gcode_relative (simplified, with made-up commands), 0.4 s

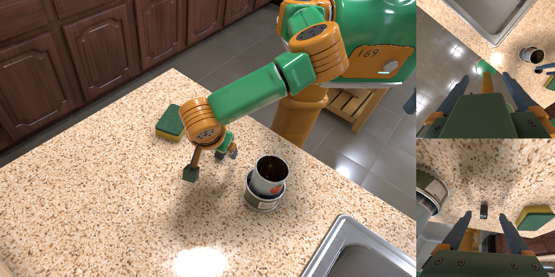R 232 -340 954, -43 26 -86, -52 -85 1, 66. L 330 -17 1182, 0 0 -100, 0 -100 0, 80. Camera 653 -434 1486, -64 10 -76, 7 99 8

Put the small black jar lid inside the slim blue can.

T1 G91 G1 X3.2 Y0.5 Z-0.7 A0.3 B-0.1 C0.5 S47.6
